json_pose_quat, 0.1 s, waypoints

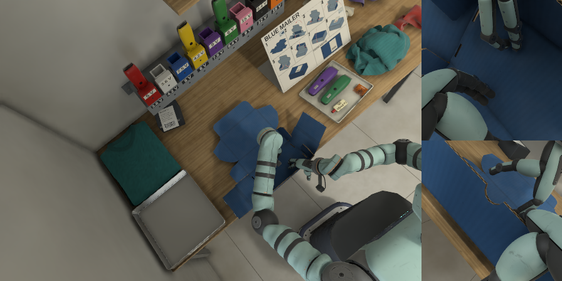R 405 53 54, -3 17 -98, 96 29 2, 76, tips 12 -5 105, 18 81 107, 3 84 105. L 515 121 63, -4 56 -82, -5 82 57, 64, tips 13 -1 105, 18 -78 105, 3 -78 105. Base. Camera 245 323 1268, 38 -5 -92, -56 -81 -19
{"right": {"position": [0.405, 0.053, 0.054], "rotation": [0.065, -0.594, -0.800, -0.059], "gripper": 0.076, "thumb": [0.012, -0.005, 0.105], "index": [0.018, 0.081, 0.107], "middle": [0.003, 0.084, 0.105]}, "left": {"position": [0.515, 0.121, 0.063], "rotation": [0.012, 0.031, -0.955, -0.296], "gripper": 0.064, "thumb": [0.013, -0.001, 0.105], "index": [0.018, -0.078, 0.105], "middle": [0.003, -0.078, 0.105]}, "base": [0.000, 0.000, 0.000]}

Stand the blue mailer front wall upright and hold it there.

{"right": {"rotation": [0.069, -0.594, -0.799, -0.054], "gripper": 0.075, "index": [0.018, 0.083, 0.106], "middle": [0.003, 0.085, 0.105]}, "left": {"position": [0.515, 0.121, 0.062], "rotation": [0.015, 0.037, -0.955, -0.293], "middle": [0.003, -0.077, 0.105]}, "base": [-0.001, 0.000, 0.000]}
